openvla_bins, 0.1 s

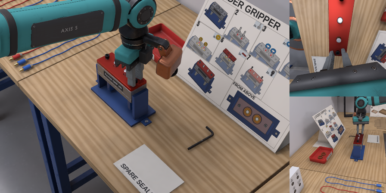R -25 -49 1224, 0 72 70, 56 -58 59, 24. Camera 956, 0 -72 -70

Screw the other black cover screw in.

128 126 127 128 122 122 55
